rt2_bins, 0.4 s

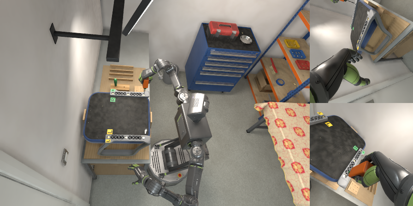R 326 -380 1241, -3 -2 -100, 100 -3 -3, 36, tips 16 21 124, 20 71 125, 4 72 125, -13 68 122, -27 68 109. L 488 303 1166, 58 0 -81, 2 100 1, 73, tips 15 -3 125, 21 -91 126, 4 -91 125, -13 -91 122, -27 -92 108. Base. Camera 567 560 2486, -19 -50 -84, -98 15 13

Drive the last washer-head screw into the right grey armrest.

0 128 129 124 128 128 128 201 127 128 127 128 128 128 128 128 128 128 127 127 128 128 128 128 128 128 128 128 128 61 128 128 128 128 128 128 128 128 128 128 128 128 128 128 128 128 128 128
